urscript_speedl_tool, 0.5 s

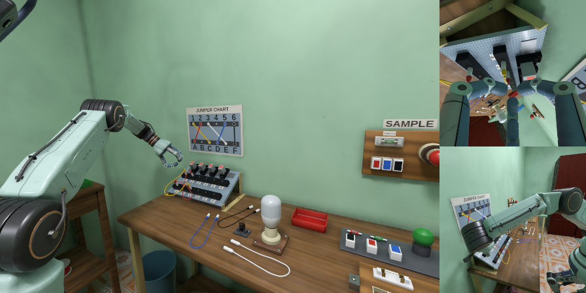R -215 257 974, 72 69 -2, 69 -71 12, 18, tips 0 -17 133, 15 8 132, -15 8 132. Base. Camera 418, -1 19 98, 100 5 0

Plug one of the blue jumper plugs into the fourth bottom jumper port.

speedl(in_tool([-0.190, 0.014, 0.082, 0.46, 0.02, 0.31]), a=5)
rq_move(223)
set_thumb([0.000, 0.000, 0.000])
set_index([0.000, 0.000, 0.000])
set_middle([0.000, 0.000, 0.000])
set_base([0.000, 0.000, 0.000])
